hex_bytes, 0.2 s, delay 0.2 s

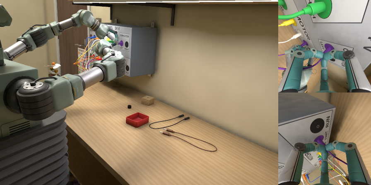R -109 313 1433, 29 57 77, -81 57 -11, 2, tips 0 -5 128, 9 6 132, -9 5 132. L -122 171 1451, 76 59 28, 31 -70 64, 2, tips 0 4 129, 8 -7 133, -9 -7 132. Base. Camera 533, 2 31 95, 100 -5 0

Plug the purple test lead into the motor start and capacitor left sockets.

80280D804800800800CF38007E880980D80E8007DF8148078037EE7F7800800800CF58008107FE80F7F77FF7D77F58028047FF7FE
